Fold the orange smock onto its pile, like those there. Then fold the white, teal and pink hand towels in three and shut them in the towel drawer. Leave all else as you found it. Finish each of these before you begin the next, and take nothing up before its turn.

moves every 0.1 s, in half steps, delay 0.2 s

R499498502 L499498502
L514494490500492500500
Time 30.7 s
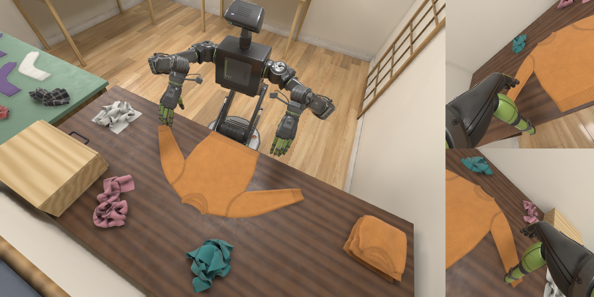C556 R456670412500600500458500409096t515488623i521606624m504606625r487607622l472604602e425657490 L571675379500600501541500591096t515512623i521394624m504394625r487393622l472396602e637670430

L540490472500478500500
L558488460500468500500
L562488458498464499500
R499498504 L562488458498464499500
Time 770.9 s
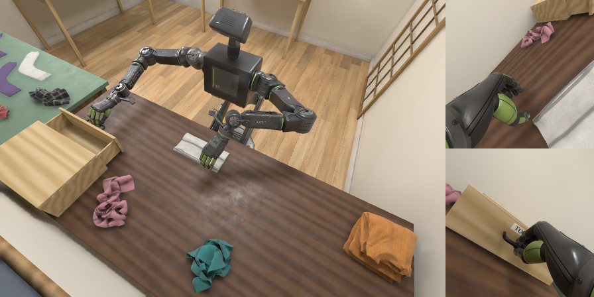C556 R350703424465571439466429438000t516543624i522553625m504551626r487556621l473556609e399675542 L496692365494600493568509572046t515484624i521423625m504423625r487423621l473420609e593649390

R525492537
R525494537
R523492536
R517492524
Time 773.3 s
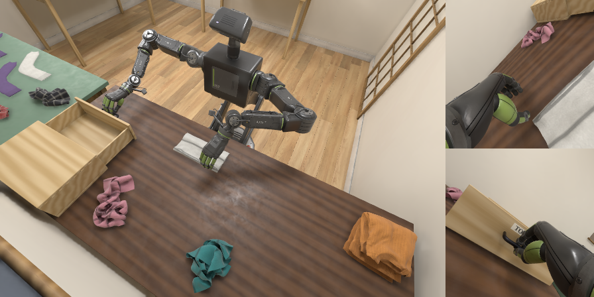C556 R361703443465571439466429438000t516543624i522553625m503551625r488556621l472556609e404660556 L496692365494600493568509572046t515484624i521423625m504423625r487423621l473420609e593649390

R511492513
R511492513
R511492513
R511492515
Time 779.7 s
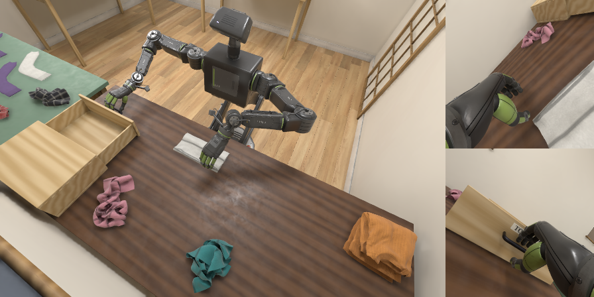C556 R364702448465570438465429439038t515520624i521574626m504574625r488574621l473576609e408664563 L496692366494600493568509572046t515484624i521423625m504423625r487423621l473420609e593650390

hold
Re503516502
R505496503 L503502500t500496500i500504500m500504500r500503500l500504500
R516472519498502496500 L502510501502502497500t500491499m500502500
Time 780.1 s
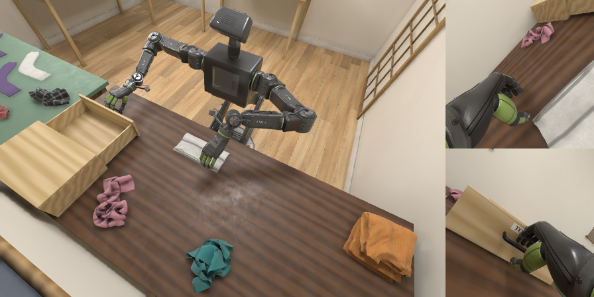C556 R364702448465570438465429439038t515520624i521574626m504574625r488574621l473576609e409667564 L496692366494600493568509572046t515484624i521423625m504423625r487423621l473420609e593649390

R528450533496504495500 L502518504506504495500t500497500i500503500m500503500
R536448533502500494500 L504522505t500489498i500505499m500503499
R539454525506496495500 L503520502504502498500t500501500i500501500m500501500
R542462513509496494500 L502516501502502497500t500502500i500499500
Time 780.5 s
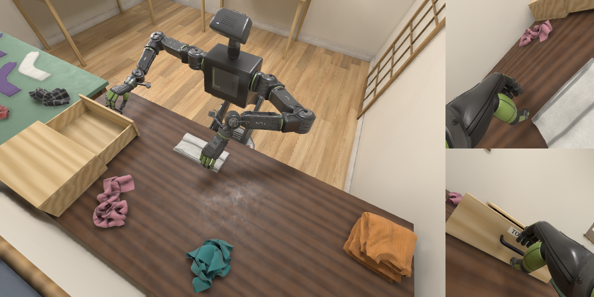C556 R368696453467571438462429440038t515520624i521574626m504574625r488574621l473576609e414665570 L496695366497600496570505571037t515478624i521427625m504425625r487426621l472424609e592651390

R543468501512496494500 L502514501503502495500
R549474486515494493500e499454494 L502510501t500503501
R554480472515494493500 L502508501503500500500
R558486463515494493500 L502506501
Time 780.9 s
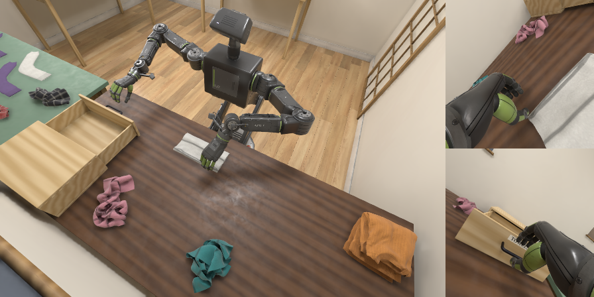C556 R377689456472577443461436433038t515520624i521574626m504574625r488574621l473576609e416654572 L497698367499600498571502571037t515479624i521427625m504426625r487426621l472424609e592652389

R560492457517494493500 L503508500501500498500
R561490455517494493500 L503504500501502498500
R560490457516494492500 L502504501
R560488457516494492500 L502504501501500498500
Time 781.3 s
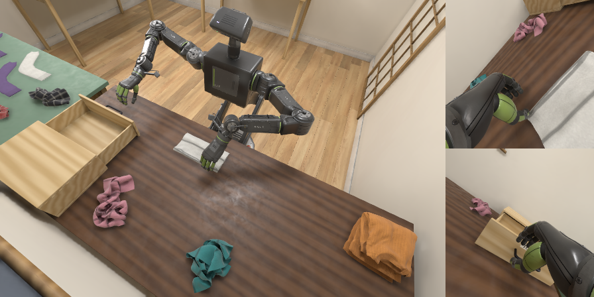C556 R390687448478585452461447425038t515520624i521574626m504574625r488574621l473576609e410653564 L497700367500600499571501570038t515479624i521427625m504426625r487426621l472424609e591652389

R559488456517494493500 L502506501501500498500
R560492454517494493500 L502506501
R560494454516496492500 L502506501503502500500
R559500451516496494500 L502504501
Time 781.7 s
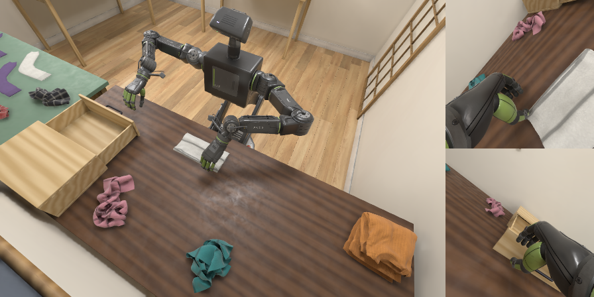C556 R403686439486591462462459417038t515520624i521574626m504574625r488574621l473576609e400667548 L497701367501600500571499570038t515479624i521427625m504426625r487426621l472424609e591652389

R559504449515494496500e481546383 L502502501501500498500
R559508449515494496500 L502504501
R559508449515494496500 L502504501501500498500
R558510446515494496500
